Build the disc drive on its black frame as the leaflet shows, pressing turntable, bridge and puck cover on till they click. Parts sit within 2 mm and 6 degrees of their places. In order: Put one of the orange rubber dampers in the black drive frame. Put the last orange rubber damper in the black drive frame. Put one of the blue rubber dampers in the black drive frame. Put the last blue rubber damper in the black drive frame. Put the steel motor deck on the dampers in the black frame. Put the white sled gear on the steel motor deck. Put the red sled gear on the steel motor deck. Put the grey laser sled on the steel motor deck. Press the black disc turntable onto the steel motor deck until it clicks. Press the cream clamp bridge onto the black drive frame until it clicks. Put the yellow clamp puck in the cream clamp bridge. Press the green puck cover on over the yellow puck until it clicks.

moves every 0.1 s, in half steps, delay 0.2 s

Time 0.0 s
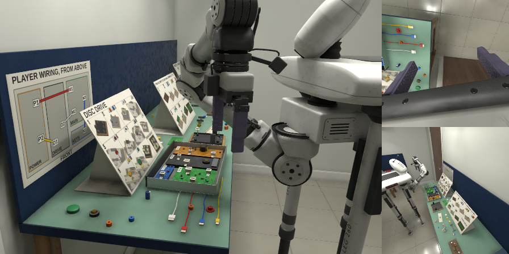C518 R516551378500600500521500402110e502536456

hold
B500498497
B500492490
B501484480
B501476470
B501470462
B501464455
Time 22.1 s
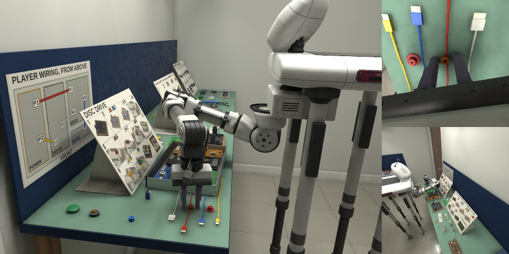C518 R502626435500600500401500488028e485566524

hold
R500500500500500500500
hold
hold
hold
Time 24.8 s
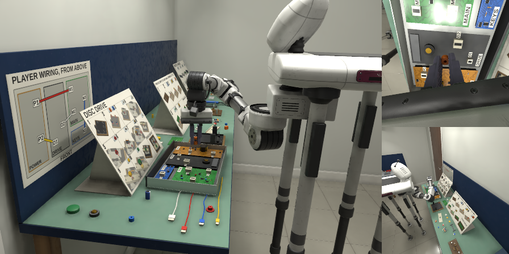C518 R505601510500600499401500488013e551564589

R505500621e625496502
R505500621e609498495
R507500620e596496489
R505500621e581496486
R504498619e569490482
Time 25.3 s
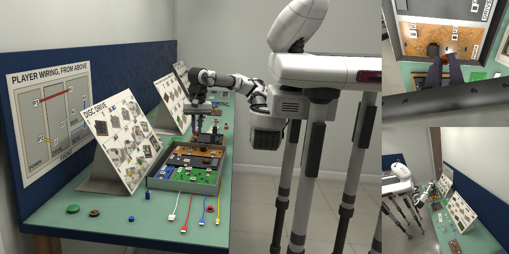C518 R506601541500600499401500489013e582563590

R504500619e557490482
R505502621e540502490
R505506621e528512497
R504516615e523494491
R503526601e516494492
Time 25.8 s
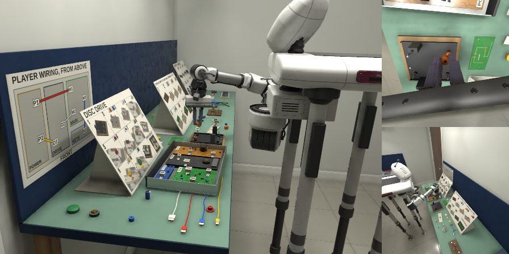C518 R508601572500600499401500488013e596564586

R501538572e507510500
R499550540e504526507
R498548515
R498538504
R497522499
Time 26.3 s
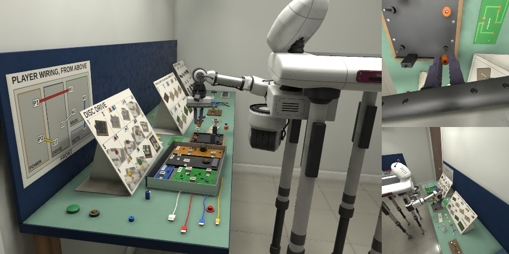C518 R509609590500600499401500489013e598565586

hold
hold
hold
R500502500
R502506499
R502508499
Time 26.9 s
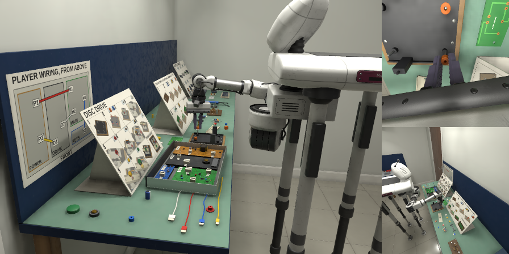C518 R509614591500600500401500488013e599568587

R500510500
R500510500
R500512500
R500510500
R500510500
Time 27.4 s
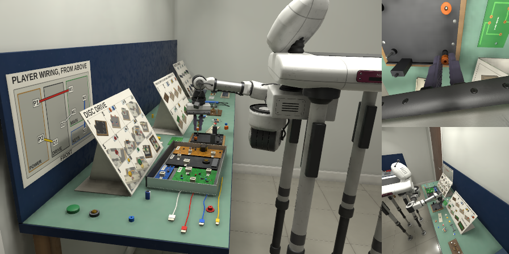C518 R509616591500600500401500488013e599569587

R500510500
R500512500
R500512500
R500512500
R500508500
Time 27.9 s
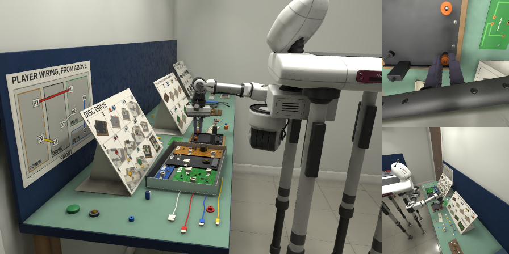C518 R509619591500600500401500488013e599570587

R500504500
hold
hold
R500500500500500500514
R500500500500500500508
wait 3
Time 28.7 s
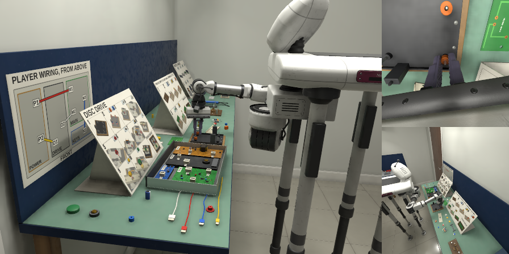C518 R509620591500600500401500488013e599571587

hold
R500494500
R500480500
R500460500
R500438500
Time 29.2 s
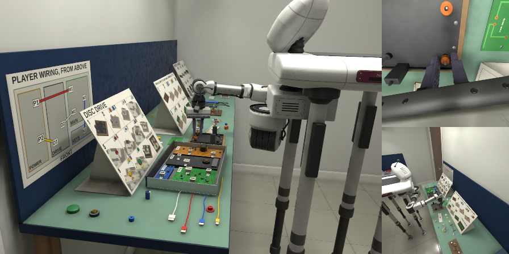C518 R509620591500600500401500488021e599571587

R496430489
R492440472
R483456445500502500507
R475470417
R470482397500504500500
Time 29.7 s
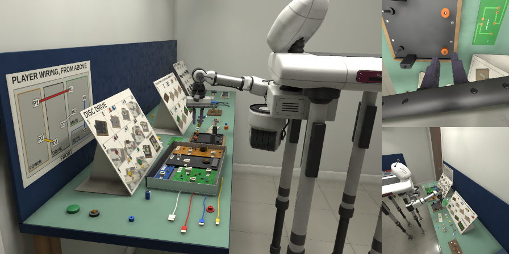C518 R508605587500600500401500489021e596562586

R468492389e460464499
R467498387498504501500e451462497
R468500386e439486507
R468500386498504501500e423500512
R467500387e416496509
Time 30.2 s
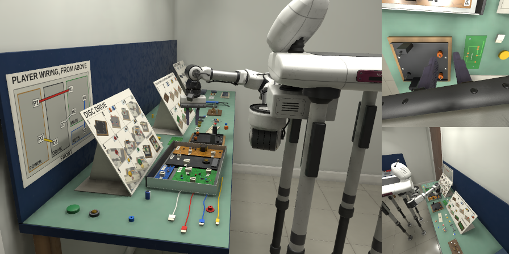C518 R500601560500600500400500492028e585555586

R467500387499504498500e404500507
R467500387e395500500
R467502387498502501500e386510497
R467500387498502501500e387500487
R468500389498504501500e379508477
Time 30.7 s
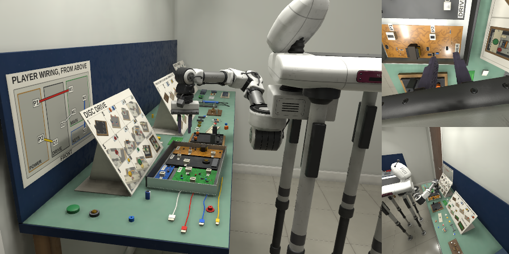C518 R492601531501600500400501494028e560554587

R468500389500504500500e382494464
R467502387e382500455
R467500387500502500500e381500443
R467500387498504501500e391500435
R467498387e392508430
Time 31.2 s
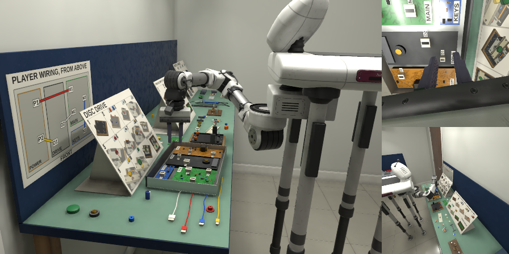C518 R484602502500600501400500497028e529554576

R468498386498504501500e400506423
R467500387
R467500387e419500409
R468500389499502503500e419516404
R468500389498504501500e430512400
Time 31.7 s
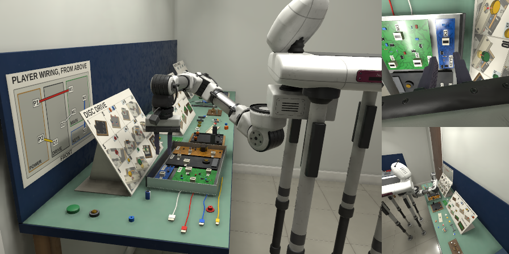C518 R476601473501600500400501500028e504554555

R467500387498504501500e445498398
R467500387
R467502387498502501500
R466510390498504501500
R467522391
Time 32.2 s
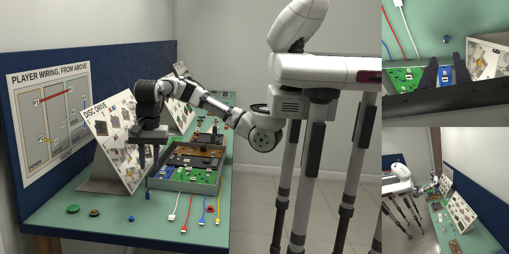C518 R468602444501600500400501502028e490555528

R470538404499502503500
R476556426499502503500
R484558454498502501500
R489548478498502501500
R494530494
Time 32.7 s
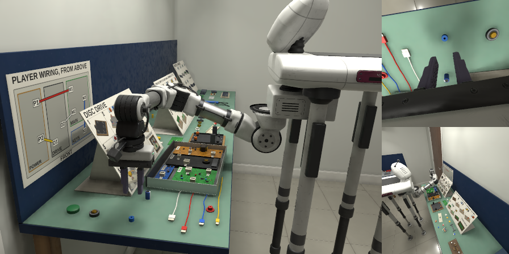C518 R462609422500600501400500505028e485559509

hold
hold
hold
R503506501
R504516500
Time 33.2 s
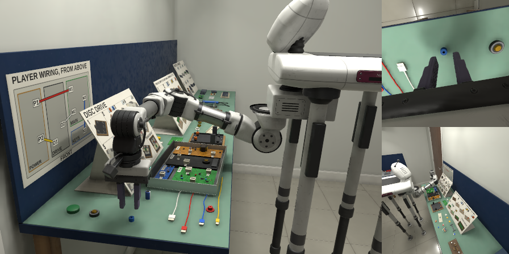C518 R460616419500600500400500506028e484562507

R504532500
R502542499
R500538500
R500526500
R500516500
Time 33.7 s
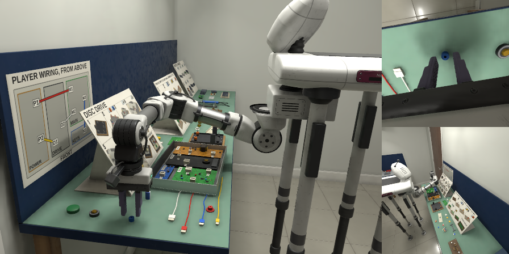C518 R461624419500600500400500506028e483565507

R500510500
hold
hold
R500500500500500500472
hold
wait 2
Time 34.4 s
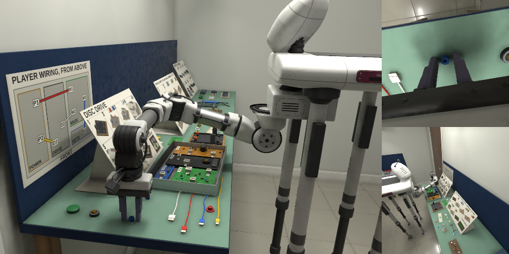C518 R461626419500600500400500506028e482566507

hold
hold
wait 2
R500486500
R500470500
R502442503
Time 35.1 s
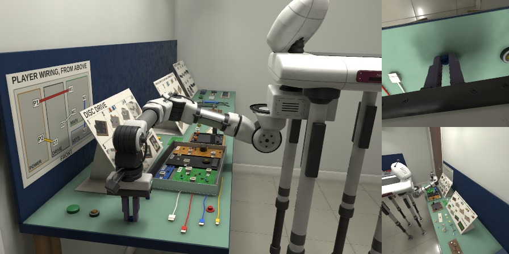C518 R461626419500600500400500506014e482566507

R506420510
R514412531
R525420553
R538440578
R547460593
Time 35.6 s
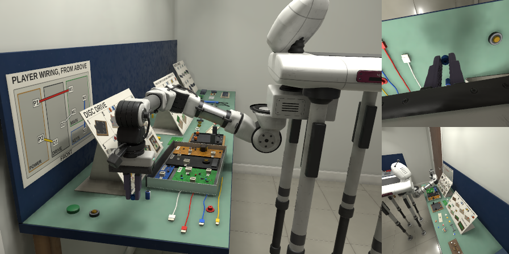C518 R463609423499600500400499506014e485559510

R550480603
R553492606
R551498607
R551502607
R551502607
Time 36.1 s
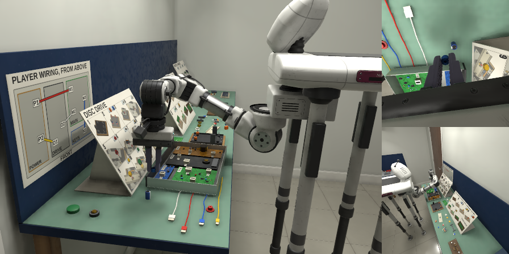C518 R476601450499600499400499506014e495553539

R554502608
R554502608
R554502608
R553502606
R551502607
